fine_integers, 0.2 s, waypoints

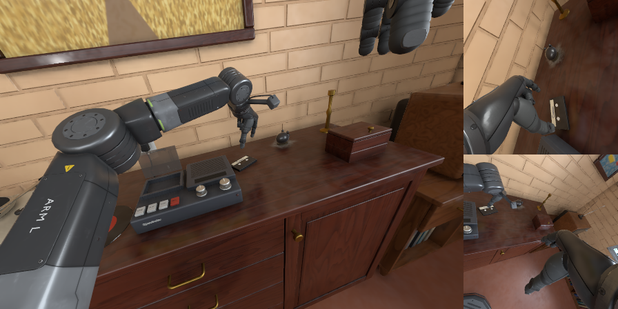R 437 15 348, 0 0 -100, 100 0 0, 96, tips 15 -12 123, 21 106 124, 4 106 125, -13 107 122, -28 104 102. L 704 294 117, 0 22 -98, -100 -3 -1, 55, tips 15 1 124, 15 -94 126, 6 -44 74, -10 -40 66, -21 -39 59. Camera 227 49 342, 73 50 -46, 49 -86 -15
43677,1534,34835,-22208,-22217,50,9600,1492,-1201,12307,2112,10563,12425,394,10631,12533,-1256,10666,12163,-2816,10434,10224,70448,29447,11733,-21363,20634,2295,5453,1526,80,12440,1498,-9391,12575,647,-4355,7449,-990,-4035,6583,-2112,-3888,5941

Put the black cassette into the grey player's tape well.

43697,1570,34825,-22209,-22214,35,9600,1492,-1200,12307,2112,10562,12425,393,10631,12533,-1256,10666,12164,-2816,10434,10224,71416,29704,11251,-23380,19271,1746,5448,1524,80,12442,1502,-9415,12572,638,-4367,7387,-996,-4032,6594,-2085,-3892,5948
